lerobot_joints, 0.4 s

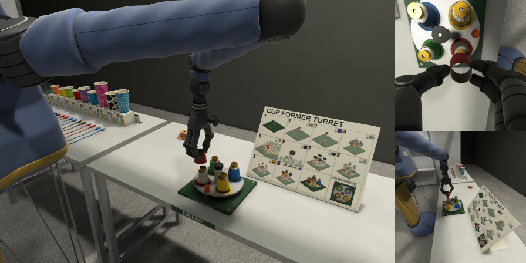R joints 109 61 -127 126 -68 -4 -24, 576 -378 180, 0 1 -100, -100 8 0, 36, tips 0 -30 177, 15 28 178, -15 28 178. Torso joints 836. Base. Camera -248 -944 710, 75 53 -40, 57 -82 -2
{"j1.pos": 109.3, "j2.pos": 60.6, "j3.pos": -126.7, "j4.pos": 125.5, "j5.pos": -68.4, "j6.pos": -3.8, "j7.pos": -24.4, "grip.pos": 23, "thumb_x.pos": 0.0, "thumb_y.pos": -29.9, "thumb_z.pos": 176.6, "index_x.pos": 15.2, "index_y.pos": 28.4, "index_z.pos": 178.4, "middle_x.pos": -15.2, "middle_y.pos": 27.8, "middle_z.pos": 177.6, "t1.pos": 835.7, "forward.pos": 0.0, "left.pos": 0.0, "turn_left.pos": 0.0}

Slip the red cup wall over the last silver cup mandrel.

{"j1.pos": 109.4, "j2.pos": 61.9, "j3.pos": -127.0, "j4.pos": 125.7, "j5.pos": -69.0, "j6.pos": -4.0, "j7.pos": -27.0, "grip.pos": 21, "thumb_x.pos": 0.0, "thumb_y.pos": -28.2, "thumb_z.pos": 176.2, "index_x.pos": 15.2, "index_y.pos": 26.4, "index_z.pos": 177.9, "middle_x.pos": -15.2, "middle_y.pos": 27.5, "middle_z.pos": 178.2, "t1.pos": 835.8, "forward.pos": 0.0, "left.pos": 0.0, "turn_left.pos": 0.0}
